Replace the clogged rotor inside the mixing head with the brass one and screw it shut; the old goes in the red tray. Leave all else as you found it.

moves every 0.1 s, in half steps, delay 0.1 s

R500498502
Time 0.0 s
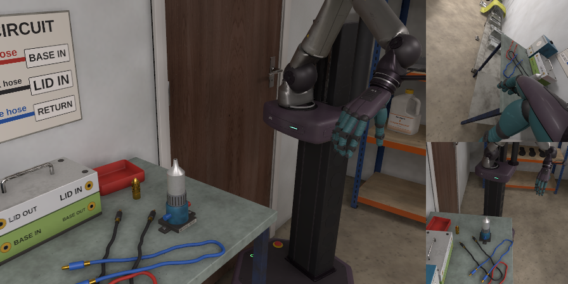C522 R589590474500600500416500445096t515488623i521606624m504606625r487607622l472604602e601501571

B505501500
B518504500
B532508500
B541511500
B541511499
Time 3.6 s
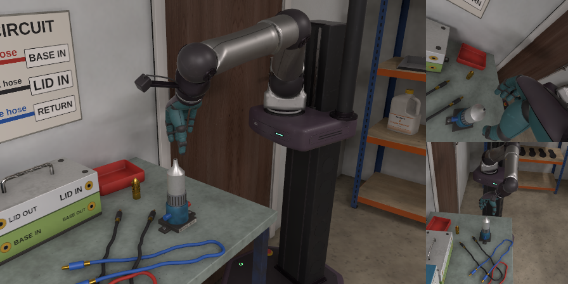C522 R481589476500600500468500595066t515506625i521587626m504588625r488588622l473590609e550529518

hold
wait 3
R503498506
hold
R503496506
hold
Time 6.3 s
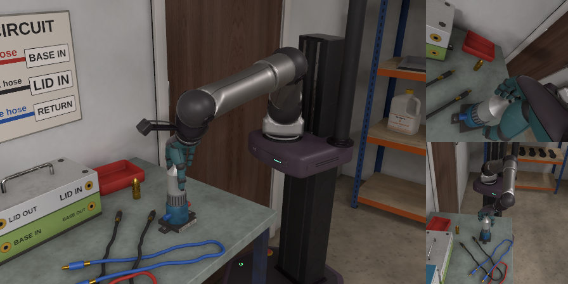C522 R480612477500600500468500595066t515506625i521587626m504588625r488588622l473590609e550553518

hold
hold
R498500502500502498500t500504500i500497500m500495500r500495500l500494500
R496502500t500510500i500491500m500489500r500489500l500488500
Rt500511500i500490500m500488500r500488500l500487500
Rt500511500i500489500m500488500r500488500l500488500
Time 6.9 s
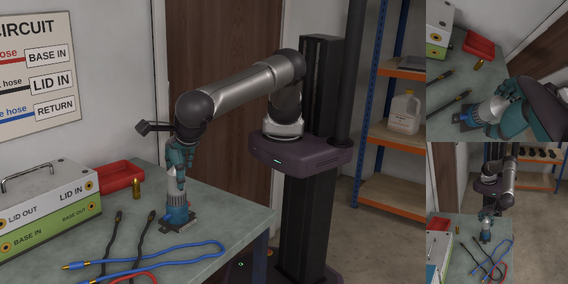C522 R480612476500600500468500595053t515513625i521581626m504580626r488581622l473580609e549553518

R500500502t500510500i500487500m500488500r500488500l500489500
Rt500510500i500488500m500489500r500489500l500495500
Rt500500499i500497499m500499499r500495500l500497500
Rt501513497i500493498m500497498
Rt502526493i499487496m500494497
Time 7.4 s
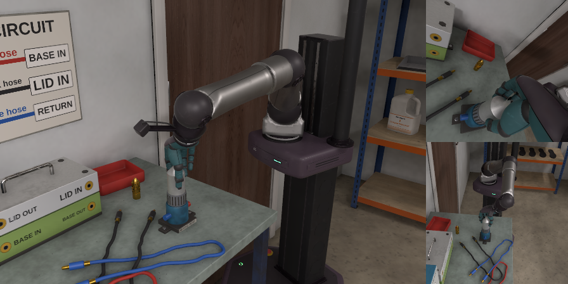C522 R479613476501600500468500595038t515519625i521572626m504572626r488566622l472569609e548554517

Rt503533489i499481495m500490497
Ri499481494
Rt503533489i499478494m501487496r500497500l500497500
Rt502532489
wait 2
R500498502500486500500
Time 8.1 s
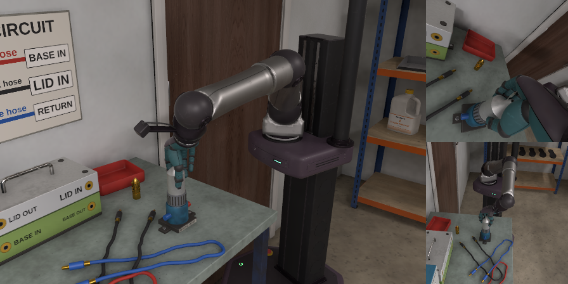C522 R479613476501600500468500595034t516523624i521572626m504572626r488564622l472566609e548554517

R500498502500472500500
R502498504498458500500
R500498502498452500500
R500498502498448500500
R500498502500446502500t496532489
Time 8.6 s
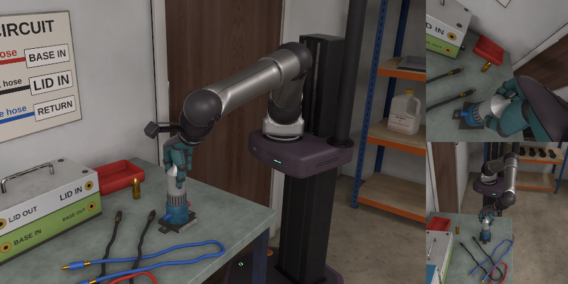C522 R480613476501600500449501586034t521523624i520573626m503570625r488564622l472565609e553550520

R500498500500440502500
R500498500500434502500t493532489
R500498500498426500500
R500498502498414500500
R502498504498394500500
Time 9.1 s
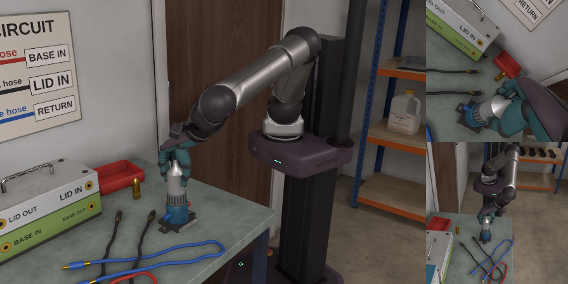C522 R480613476501600500418500557034t514523624i521572626m504572626r488564622l472565609e559541526

R503498506500374500500
R505498505500362500500
R503500506498358500500t503533489
R503500508498368500500
R503500508498382502500
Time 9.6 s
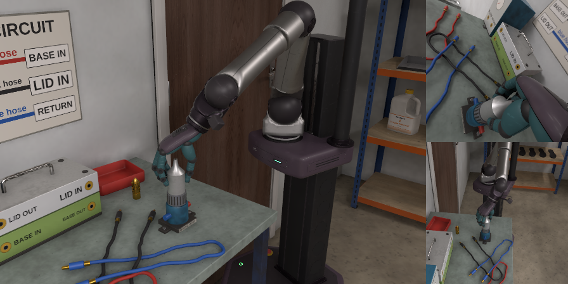C522 R480613476502600501403502475034t513522624i521572626m504572626r488564622l472565609e558526545

R503500506498394502500
R501500506498400500500
R501500506498402500500
R499500506498404500500t504532489
R499500506498396498500
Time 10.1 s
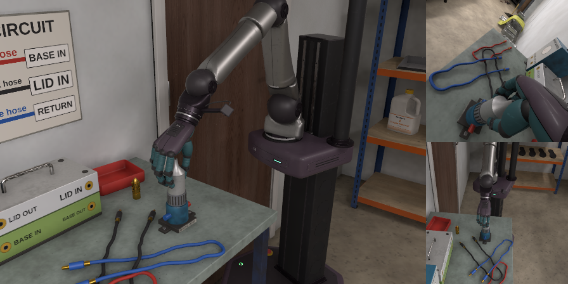C522 R480613476500600501444501417034t513522624i521572626m504572626r488564622l472565609e542521562

R499498506498384498500
R499498504498370496500
R499498504496358497500
R499498504496352497500
R497498504498348496500
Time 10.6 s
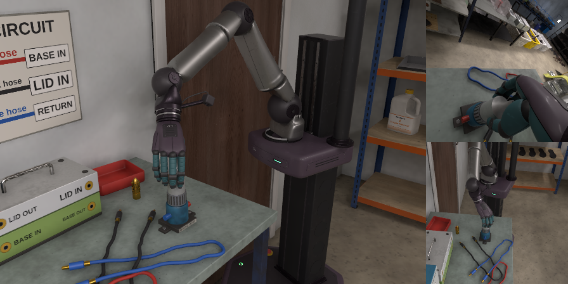C522 R480613476499600501524502403034t514522624i521571626m504571625r488564622l472565609e519528571

R497498504498346496500t504534488
R496498502500346496500
R497498504500360496500
R499500504501392496500
R499500504502430498500
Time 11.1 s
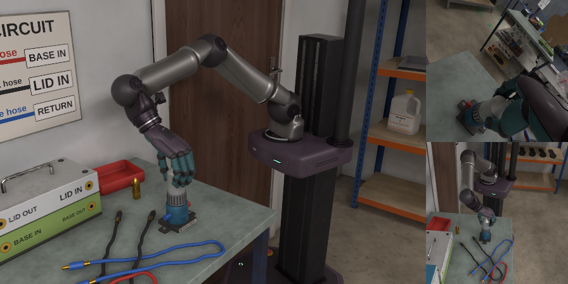C522 R479612476499600499595500468034t517522624i521571626m504571625r488564622l472565609e499550558

R500498504502462498500
hold
hold
Rt500533489
hold
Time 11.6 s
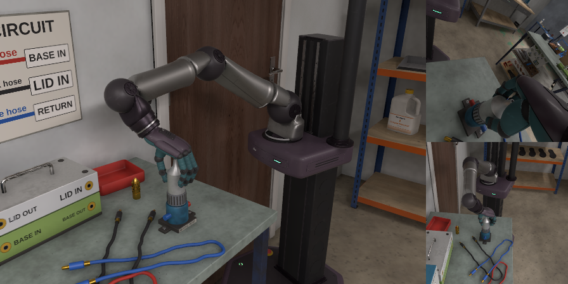C522 R479612476500600499600500491034t516522624i521572626m504571625r488564622l472565609e498557550

hold
R500498504500514500500t500521495i500487497m500493498
R500498504500532500500t500504500i500498500m500499500
R500498504500572500500t501498500i500502500m500502500r500502500l500502500
R500498504500610500500t502497500i499504500m500503500r500504500l500504500
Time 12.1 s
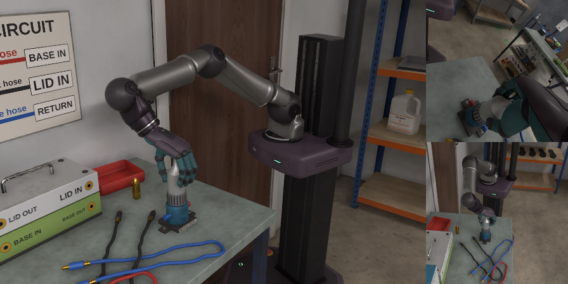C522 R480612476500600500598500481037t515520625i522572626m504572626r488564622l472565609e498556551

R500498504500640500500t501493499i499507499m500507499r500510500l500511500e555386604
R503498506500654500500t500490499i499511499m500510499r500515500l500514500
R503498506500660500500t499493500i500507500m500506500r500514500l501511500
R501500506498660500500t499498500i500502500l501507500
R499500506498652500500l500504500
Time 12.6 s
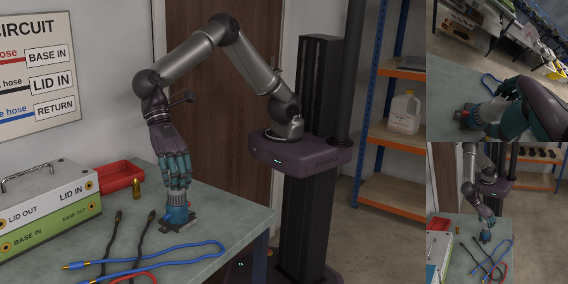C522 R480612476500600502543502410057t515511624i521583626m504582625r488580622l473581609e509536568

R499498506496640500500
R500496504496626502500i500499500
R502494502496614502500
R502494500498606502500
R502492500498602502500
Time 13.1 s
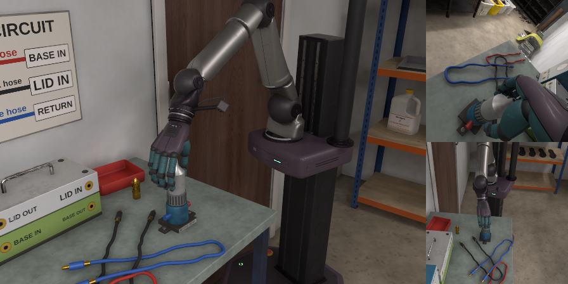C522 R480613477501600501455502411055t515512624i521581625m504581626r488582622l472584609e534522567

R500492500498602502500
R500492500499604504500
R500492500500610504500
R498492498502624504500
R498492498502640504500
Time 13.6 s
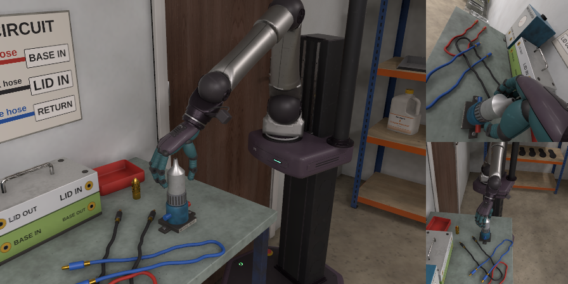C522 R480613477503600500408503462054t515512624i521581625m504581626r488582622l472584609e553522554

R498494498503652506500
R500494500503658506500
R502496500504660503500
R504496501504652501500t500508501i500493500m500492500r500493500l500493500
R506498501504620500500t500513501i500488500m500488500r500488500l500488500
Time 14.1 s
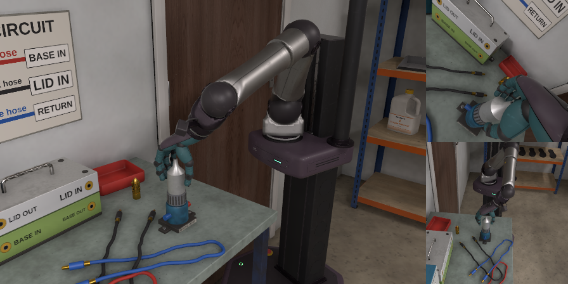C522 R479612476501600498420502560054t515512624i521581626m504581626r488582622l472584609e560537530

R506500501504574500500t500512500i500488500m500488500r500488500l500489500
R506500503502514500500t500504500i500494500m500494500r500494500l500496500
R506500503502460500500t501507498i500496499m500497499r500495500l500495500
R506498503500412500500t502521494i500490497m501494497
R504498501500380500500t502533489i499483495m501491496l500497500
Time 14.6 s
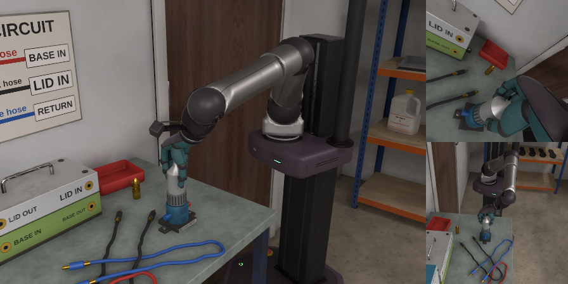C522 R479612476500600500439500580036t516520625i521572626m504572626r488568622l472570609e554547522

R504498503500360500500t501534489i499481495m501490497
R504498503500352500500t501533489m501489497r500499500l500499500
R505498505500348502500
R505498505500352502500
R505498505498364502500t500532489
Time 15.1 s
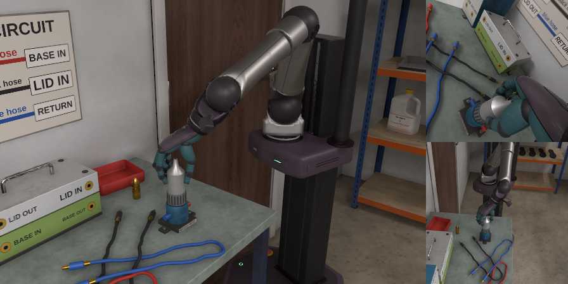C522 R480612476502600500400502499034t517523624i521572625m504572625r488566622l472568609e560529540

R503498506498378502500t500530490
R503498506498388502500t500529491i499482496m500490497
R503500506498394502500t500528491
R501498506498398502500t500527492i499483496
R499500506498400502500t499526492
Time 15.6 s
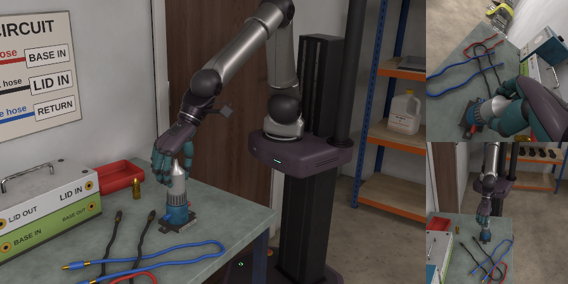C522 R480612476501600501432502427034t516523624i521573626m503572625r488566622l472568609e546521559

R499500506498394500500t499525492
R499498506498384500500
R499498506496372499500
R497498504496362499500
R497498504496354499500t500526492
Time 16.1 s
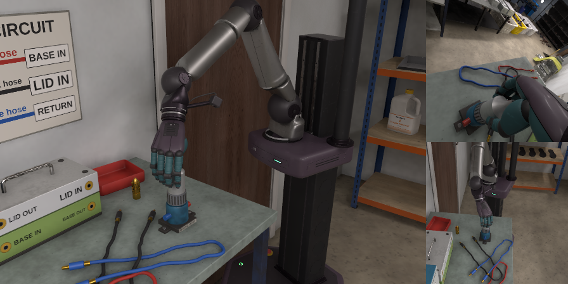C522 R480612477500600502501502400034t515523624i521572626m503572625r488566622l472568609e525525570

R497498504496350499500
R496498502498348498500
R496498502498350498500
R496498502500374498500
R496498502500408498500
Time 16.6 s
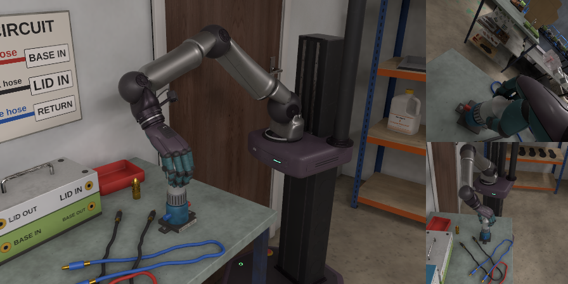C522 R480612477499600500585500447034t516523624i521572626m503572625r488566622l472568609e502544564

R498498502500444498500
hold
hold
hold
hold
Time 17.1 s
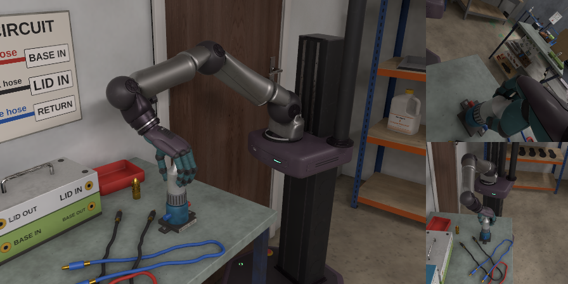C522 R479612477501600500597499476034t516523624i521572626m503572626r488566622l472568609e498554554

hold
R500498502500512500500t499517496i499489498m501494498
R500498502500530500500t500504500i500497500m500498500
R500498502500570500500t500499500i500502500m500501500r500502500l500502500
R500498502500608500500t500497500i500503500m500503500r500504500l500504500e542410581
R502498504500636500500t500493499i500506499m500507499r500509500l500509500
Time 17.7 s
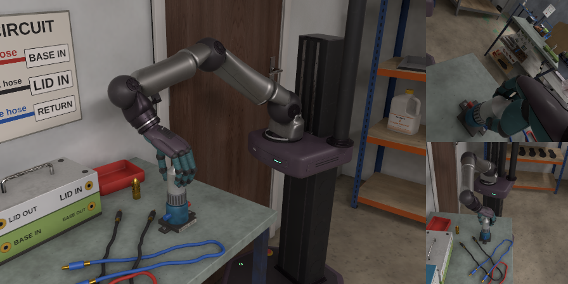C522 R479612477500600500593500463037t516521625i522573626m503573626r488566622l472568609e499551557

R503498506500648500500t500489499i500509499m500509499r500514500l501512500
R503498506500654500500t500492500i500506500m500506500
R501500506498654500500t500497500m501502500l500507500
R501498506498644502500
R501498506498632502500i500499500
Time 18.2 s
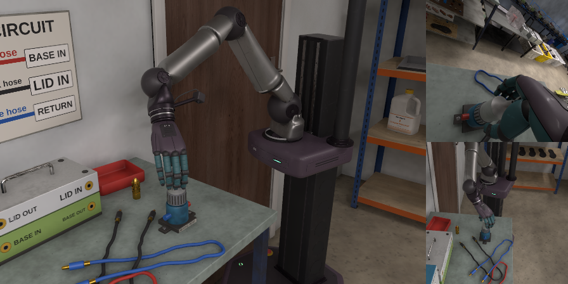C522 R480612476501600502522501402056t515511624i521582626m503582625r487581622l473582610e516530571

R500496504498620502500t500501500
R500494502496610502500
R502494500496602502500
R502494500499600504500
R502494498500602504500
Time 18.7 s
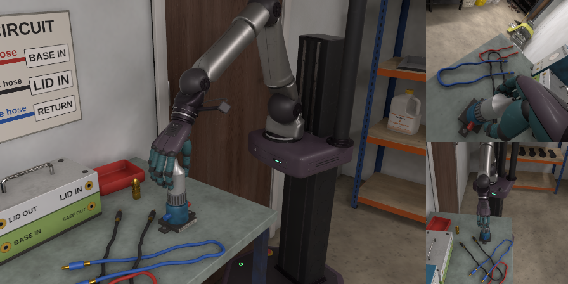C522 R480613477502600501443502418054t515512624i521581626m504581625r488582622l472584610e540521564

R500492498500608504500
R498492498500618504500
R498492500500632504500
R498492500503644506500
R500492500503650506500
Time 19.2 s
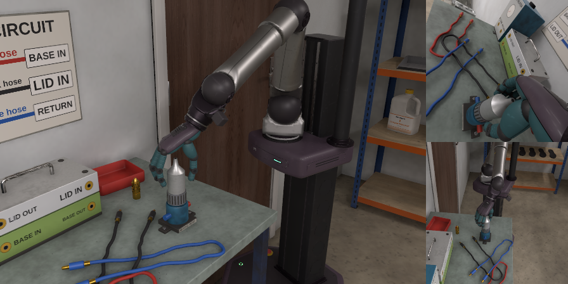C522 R480613477503600499402503479054t515512624i521581626m504581625r488582622l472584610e557525548

R502494500504654503500
R504496500504654501500
R504498500504638501500t500511500i500489500m500490500r500489500l500491500
R506500499504604500500t500513500i500488500m500488500r500488500l500489500
R506500501504554500500i500488500m500488500r500489500l500490499
